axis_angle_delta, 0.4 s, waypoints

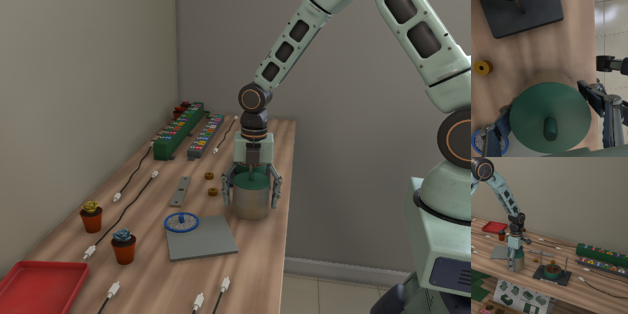R 457 -125 880, -1 0 -100, -97 -22 0, 110. Base. Camera 267 733 1391, 24 -88 -40, -96 -28 3

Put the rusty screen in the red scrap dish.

position: 0.0 0.0 1.6; rotation: -0.92 0.32 -0.21 0.1; gripper: 11.3
base: 0.0 0.0 0.0
